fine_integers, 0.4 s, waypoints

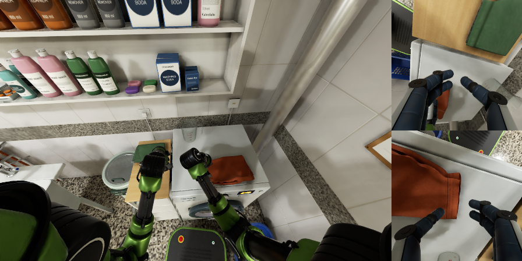R 452 3 950, 9 5 -99, -52 85 0, 45, tips 0 -32 145, 12 31 147, -12 31 147. L 437 183 1042, 27 -10 -96, 89 41 21, 13, tips 0 16 145, 12 -14 146, -12 -14 146. Base. Head 5 48. Camera 111 8 1674, 66 6 -75, 9 -100 0
45223,350,94967,-8260,29271,363,4537,0,-3182,14529,1151,3053,14652,-1152,3077,14685,43655,18302,104209,15701,23925,964,1299,0,1565,14529,1152,-1439,14643,-1151,-1448,14645,0,0,0,857,8390

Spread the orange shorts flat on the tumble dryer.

45245,477,94971,-7505,29080,568,4542,0,-3245,14527,1152,3056,14646,-1151,3120,14604,43659,18297,104210,15704,23928,973,1306,0,1558,14532,1152,-1523,14708,-1152,-1422,14711,0,-11,-1,853,8387
